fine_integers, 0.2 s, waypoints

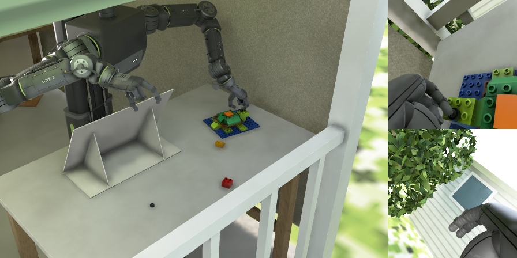R 468 -342 415, 48 13 -87, 84 22 50, 69, tips 13 -1 104, 20 80 105, 5 80 105, -8 34 55, -18 33 50. L 454 327 51, 1 0 -100, -97 -25 -1, 12, tips 15 -22 90, 15 -56 90, 6 -37 62, -8 -34 55, -18 -33 50. Base. Camera 1177 -1262 1077, -43 72 -55, 86 51 0
46757,-34212,41465,16855,21887,5847,6851,1266,-105,10444,2006,7967,10517,528,8044,10548,-796,3360,5527,-1788,3285,4991,45399,32681,5142,-24763,19219,-103,1165,1453,-2208,9043,1464,-5580,9006,569,-3684,6185,-846,-3387,5536,-1814,-3291,4975,0,0,0

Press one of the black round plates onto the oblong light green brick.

46802,-34173,41456,16854,21890,5843,6884,1260,-105,10442,2010,7969,10515,531,8067,10563,-799,3352,5526,-1772,3286,4998,45255,32646,4674,-24785,19248,-26,1230,1460,-2214,9043,1450,-5625,9185,569,-3686,6195,-850,-3379,5538,-1800,-3307,4908,-10,4,-3
